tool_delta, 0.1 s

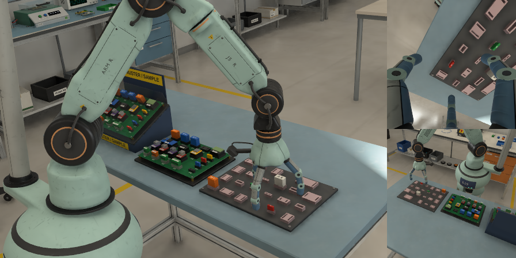R 133 671 1027, 1 100 1, 61 -1 79, 126, tips 0 -71 147, 62 35 147, -61 36 147. Base. Camera 740, -4 43 90, 100 9 0

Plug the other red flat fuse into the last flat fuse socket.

R500500500500500500484t500506500i491495500m509495500 B500500500
